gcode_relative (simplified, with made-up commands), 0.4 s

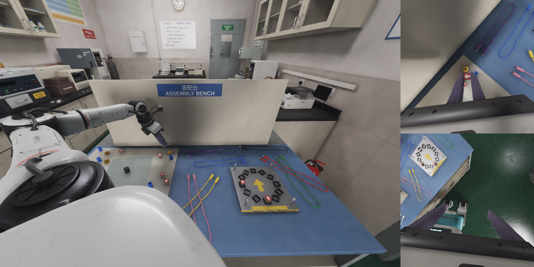R 335 -163 525, 0 0 -100, 0 -100 0, 128. L 321 699 123, 36 9 -93, 22 -97 -1, 19. Base. Head 54 32. Camera 123 72 575, 50 68 -53, 81 -59 0

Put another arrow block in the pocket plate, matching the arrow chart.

T2 G91 G1 X71.3 Y-82.3 Z-0.5 A0.2 B-0.1 C-10.5 S0.0
